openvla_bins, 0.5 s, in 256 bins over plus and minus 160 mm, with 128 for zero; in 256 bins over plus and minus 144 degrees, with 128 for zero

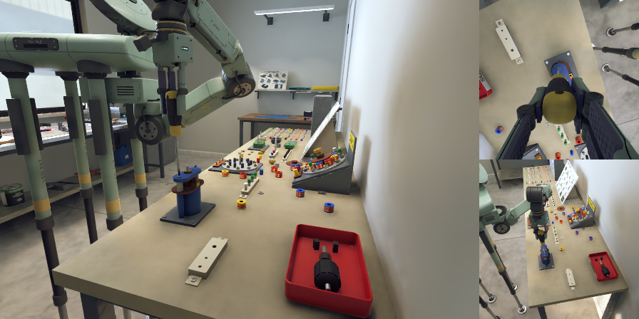R -148 -122 603, -1 97 26, -76 -17 62, 31. Base. Camera 331, 1 -96 -26

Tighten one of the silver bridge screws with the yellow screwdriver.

129 128 128 127 181 142 46 128 128 128
